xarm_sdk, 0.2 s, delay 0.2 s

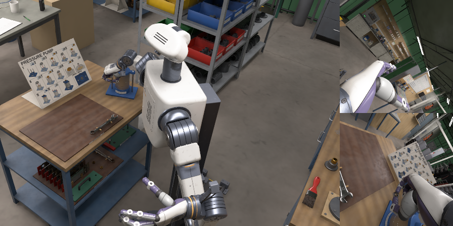R 177 -601 212, -8 -21 -97, 93 -36 0, 5, tips 18 32 106, 19 60 108, 6 45 63, -10 43 56, -22 41 51. L 291 477 592, 74 -65 16, -66 -75 3, 96, tips 15 12 123, 21 -106 124, 4 -106 125, -13 -107 122, -28 -104 102. Base. Camera 437 986 1324, -29 -72 -63, -95 29 11
right.set_servo_cartesian([177.3, -601.1, 211.8, 179.9, 13.2, 68.7])
right.set_gripper_position(47)
right.move_thumb(18.1, 32.4, 106.2)
right.move_index(18.6, 60.2, 107.8)
right.move_middle(6.4, 45.1, 62.8)
right.move_ring(-10.0, 42.9, 55.9)
right.move_little(-21.8, 41.4, 50.9)
left.set_servo_cartesian([290.7, 477.1, 592.0, 9.3, -80.9, 129.4])
left.set_gripper_position(850)
left.move_thumb(15.0, 12.0, 123.1)
left.move_index(21.1, -105.6, 124.2)
left.move_middle(4.0, -106.2, 125.3)
left.move_ring(-12.6, -106.9, 121.5)
left.move_little(-28.2, -104.4, 102.2)
base.move(0.0, 0.0, 0.0)

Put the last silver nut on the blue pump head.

right.set_servo_cartesian([104.6, -667.6, 223.0, 179.9, 11.3, 51.4])
right.set_gripper_position(0)
right.move_thumb(17.8, 34.5, 104.0)
right.move_index(19.4, 55.2, 105.1)
right.move_middle(6.4, 44.7, 63.0)
right.move_ring(-10.3, 42.3, 56.2)
right.move_little(-21.3, 41.0, 51.7)
left.set_servo_cartesian([291.2, 477.1, 592.2, 9.3, -80.9, 129.4])
base.move(0.0, 0.1, 0.0)
